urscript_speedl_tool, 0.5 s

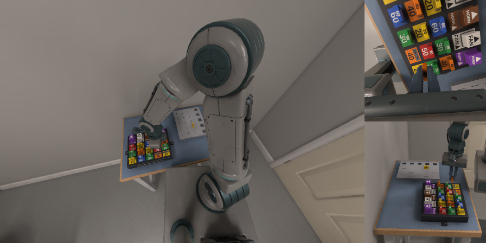R -123 606 282, 0 100 1, -1 -1 100, 8. Camera 710, 0 81 59, 100 0 0

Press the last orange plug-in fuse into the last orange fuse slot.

speedl(in_tool([0.026, -0.029, 0.061, 0.01, 0.01, -0.37]), a=5)
rq_move(255)
